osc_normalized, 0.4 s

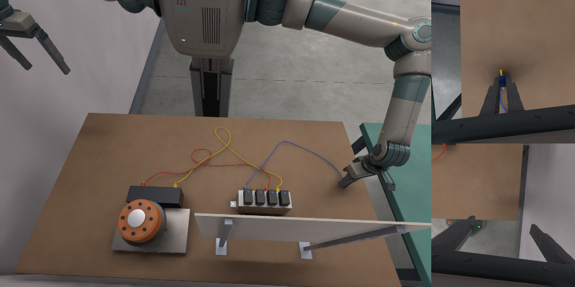R 372 -472 369, 0 0 -100, 0 -100 0, 128. L 469 648 20, 0 0 -100, 37 -93 0, 14. Base. Camera 846 167 817, -52 -8 -85, -16 99 1

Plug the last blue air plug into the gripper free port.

[-0.003, 0.000, 0.001, 0.000, 0.000, 0.000, -1.00, 0.005, -0.084, 0.196, 0.000, 0.000, 0.000, 1.00, 0.000, 0.000, 0.000]
